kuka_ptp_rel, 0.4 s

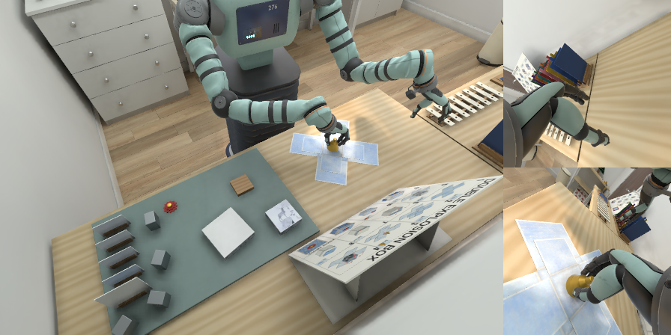R joints 61 10 -50 72 81 -74 -1, 484 120 32, -1 0 -100, 18 98 0, 24, tips 13 20 105, 18 57 105, 3 57 105. L joints 37 19 16 96 28 -123 78, 552 416 101, 1 1 -100, -62 -78 -2, 70, tips 13 2 105, 18 -81 106, 4 -81 105. Torso joints 240. Base. Camera 992 -318 740, -58 15 -80, 33 94 -7

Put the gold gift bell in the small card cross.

R: PTP_REL {A1 -0.39, A2 -0.34, A3 -0.14, A4 -0.85, A5 -0.40, A6 0.75, A7 -0.94}
R: GRIP(26.2)
R: SET_thumb({thumb_x -0.5, thumb_y -12.3, thumb_z 2.2})
R: SET_index({index_x 0.9, index_y 8.7, index_z 2.0})
R: SET_middle({middle_x -0.4, middle_y 5.4, middle_z 1.1})
L: PTP_REL {A1 0.03, A2 0.03, A3 -0.02, A4 -0.09, A5 0.00, A6 0.05, A7 0.00}
L: GRIP(69.8)
